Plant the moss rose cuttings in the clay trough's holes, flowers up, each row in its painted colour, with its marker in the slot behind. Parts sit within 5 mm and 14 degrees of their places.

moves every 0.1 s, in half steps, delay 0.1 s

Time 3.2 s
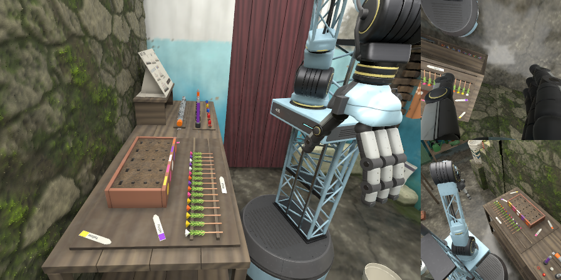C526 R571559347500600500533500405152t500408676i530590678m500590678r470590678e587428444

hold
Ri500503499r500503499
Ri500513494r500513494
Ri500520490r500520490
Ri500528482r500528482
Ri500522485r500522485
Ri500515489r500515489
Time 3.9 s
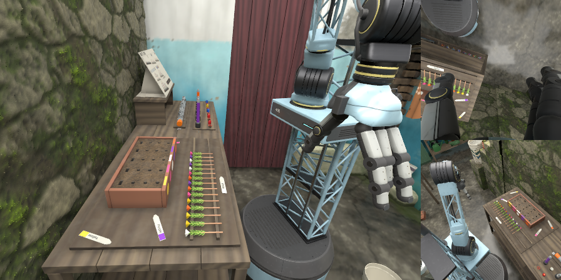C526 R571559347500600500533500405152t500407676i530613666m500590678r470613666e587428444

Ri500508494r500508494
hold
hold
R486502506500502500500t500504500m500497500
R461506515500508500500t500507500m500493500
R429514528500526500500t500510500m500490500
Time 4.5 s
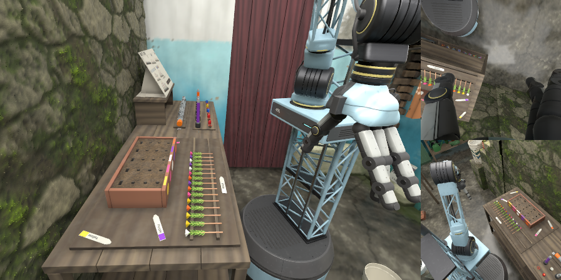C526 R567559348500600500530500405152t500411676i530624658m500587679r470624658e586428444

R401522539500548500500t500511500m500489500
R386530544500562500500t500510499m500489499
R384534544500564500500t500508499m500489499
R384536544500562500500t500506499m500490499
R384538542500558500500t500506500m500490500
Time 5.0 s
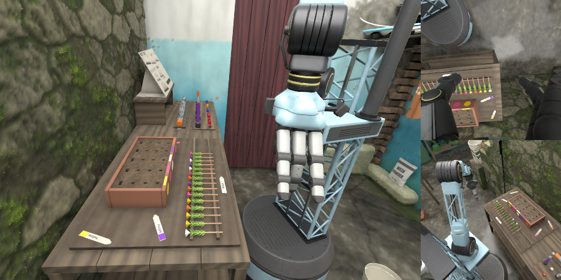C526 R539567359500600500479500402122t500424676i530624658m500569678r470624658e578430444

R384538542500556502500t500507500m500494500
R386538544502554502500t500508500m500494500
R386538544500552502500t500509500
R384540544500552502500t500500501m500493501
R384540542500554500500t500510501i500498502m500478500r500498502
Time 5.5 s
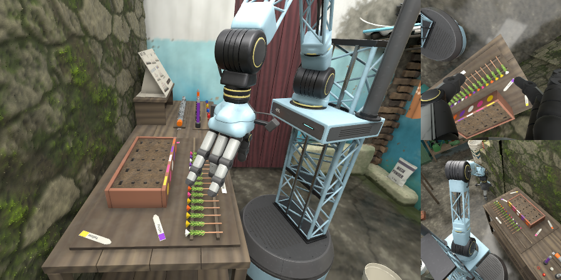C526 R508577370500600500435500424104t500433676i530624658m500561678r470624658e566437441

R386540542500556500500t500499500i500501499m500500501r500501499
R386542542500548502500t500503499m500505500
R386542542500538502500t500502499m500510500
R388544542500522502500t500502499i500502498m500505499r500502498
R388546542500508502500
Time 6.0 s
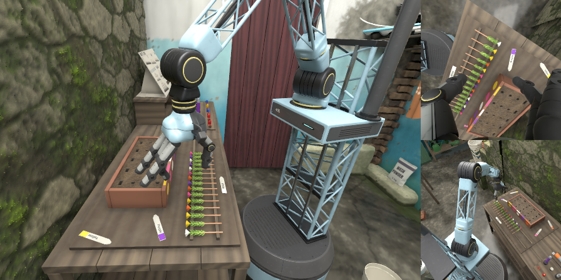C526 R481587380501600500411501454100t500436676i530623659m500559679r470623659e553446438

R405542537
R427534528i500503497m500501500r500503497
R459522517
R484508505
hold
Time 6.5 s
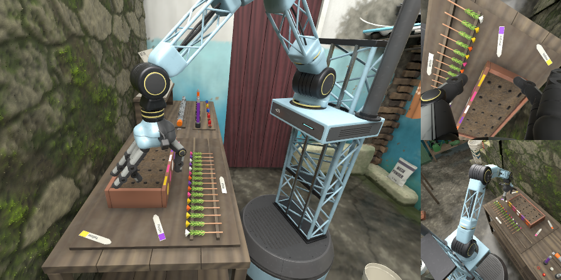C526 R462596388501600500410501455100t500437676i530622659m500561678r470622659e538457438

hold
R502500498t500501500i500502498r500502498
R504506490t500504500m500496500
R507514476t500507500m500493500
R509528458t500510500i500503497m500490500r500503497
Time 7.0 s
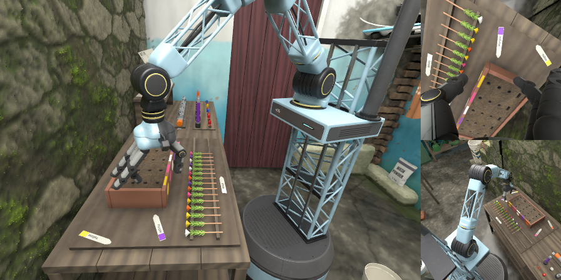C526 R462597385500600500411500455095t500440676i530621660m500558678r470621660e538458436

R510540448t500510500m500489500
R512550444m500488494
R512552444498502502500t500505500m500488490
R512550450t500507496m500489486
R512548454t500509490m500490487
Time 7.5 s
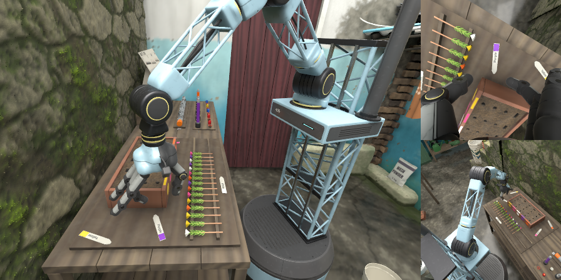C526 R465610371500600500410500456066t500450675i530621660m500539669r470621660e536468426

R509546456t500511485m500490491
R509544460t500511485m500490496
R507540466t500510490m500497499
R507534472t500507495m500497500
R505530478t500505499m500498500
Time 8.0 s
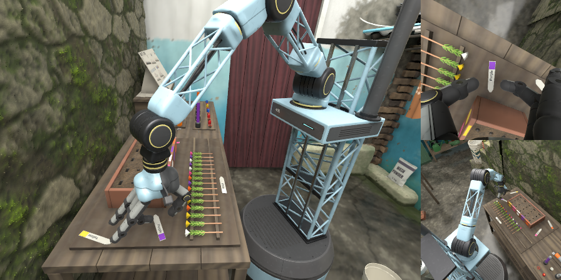C526 R467621362500600500410500456039t500467658i530621660m500529660r470621660e535477419

R505522482t500504500
R504518488t500494506m500496499
R502510492t500500502i500501499m500488495r500501499
R500506496t500496500i500504496m500500499r500504496
R500504498t500501498i500504496m500503501r500504496
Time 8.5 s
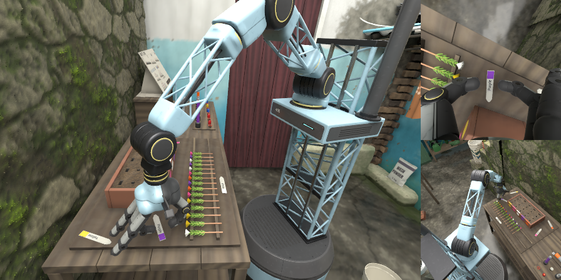C526 R468625358500600500410499456030t500467660i530620661m500520657r470620661e534481416

R500504498t500503498
Rt500505499i500503497r500503497
hold
Ri500503497r500503497
Ri500503497r500503497
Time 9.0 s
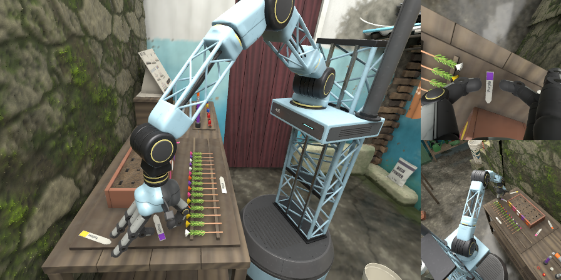C526 R468626358500600499410499456032t500471658i530618663m500527660r470618663e534481416

Ri500503497r500503497
Ri500503497r500503497
Ri500503497r500503497
R500502500
R500514500502500500500i500505496r500505496
R500526500i500506495r500506495
R500534500
R500532502i500505496r500505496
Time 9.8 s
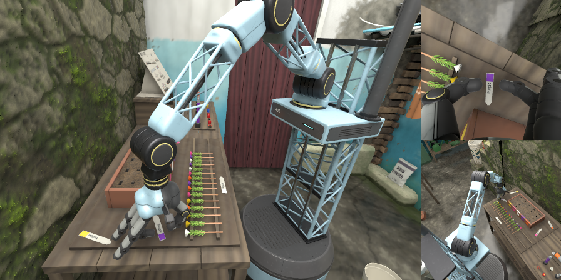C526 R468630358500600500410500456032t500471658i530618663m500527660r470618663e533484415

R500524502i500505496r500505496
R500516500i500505496r500505496
R500506500i500503497r500504497
hold
Rt500503501i500502498m500497501
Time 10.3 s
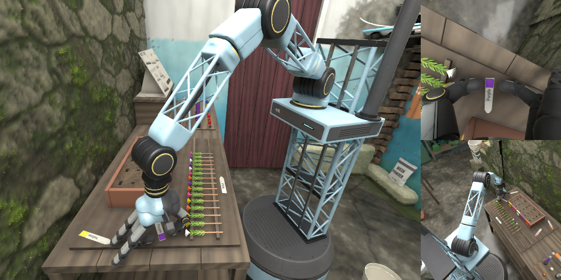C526 R468634358500600500410500456032t500471657i530623659m500526659r470623658e533487414

Rt500505501m500496501
hold
Rt500504500m500495500
Rt500503500m500495500
Rm500495500
